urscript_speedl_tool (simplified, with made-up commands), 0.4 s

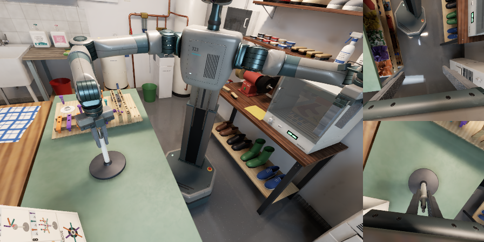R -300 556 524, 0 100 0, 73 0 69, 21. L 576 330 462, 0 100 0, 92 0 40, 128. Base. Camera 1595, 6 60 79, 100 -10 0

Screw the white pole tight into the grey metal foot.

right: speedl(in_tool([0.000, 0.001, 0.001, 0.00, 0.00, 1.92]), a=5)
right: rq_move(228)
left: speedl(in_tool([0.000, 0.000, 0.000, 0.00, 0.00, 0.00]), a=5)
left: rq_move(0)
set_base([0.000, 0.000, 0.000])
